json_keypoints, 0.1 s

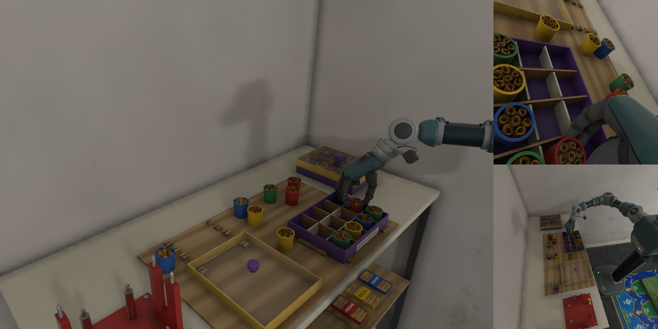R 510 -344 913, -3 -3 -100, 71 70 -4, 36, tips 15 19 125, 24 71 126, 7 71 125, -10 42 57, -22 41 52. Base. Camera 138 457 1412, 64 -64 -43, -70 -71 2
{"arm": {"points": [513.5, -340.8, 1032.7, 490.4, -364.1, 913.8, 530.5, -324.4, 911.7], "thumb": [14.9, 19.2, 124.6], "index": [24.0, 70.6, 125.6], "middle": [6.6, 70.8, 125.3], "ring": [-9.9, 42.1, 57.5], "little": [-21.5, 41.0, 52.5]}, "base": [0.0, 0.0, 0.000]}

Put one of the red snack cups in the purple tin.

{"arm": {"points": [512.7, -340.6, 1030.8, 488.8, -365.0, 912.0, 531.0, -323.4, 909.8], "thumb": [14.9, 17.4, 124.7], "index": [24.0, 72.8, 125.7], "middle": [6.6, 71.6, 125.3], "ring": [-10.0, 40.7, 57.7], "little": [-21.1, 41.0, 52.5]}, "base": [0.0, 0.2, 0.000]}
